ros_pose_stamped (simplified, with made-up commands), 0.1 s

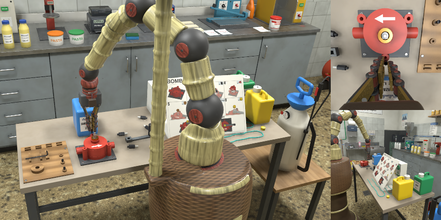R 490 327 100, 0 0 -100, -7 100 0, 7. Base. Camera -930 528 1012, 81 -32 -50, -33 -94 6
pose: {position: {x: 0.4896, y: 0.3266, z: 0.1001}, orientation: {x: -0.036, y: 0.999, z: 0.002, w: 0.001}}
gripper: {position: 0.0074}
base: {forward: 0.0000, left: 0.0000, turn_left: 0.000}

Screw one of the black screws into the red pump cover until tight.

pose: {position: {x: 0.4864, y: 0.3263, z: 0.0993}, orientation: {x: -0.035, y: 0.999, z: 0.002, w: 0.000}}
gripper: {position: 0.0000}
base: {forward: 0.0000, left: -0.0001, turn_left: 0.000}
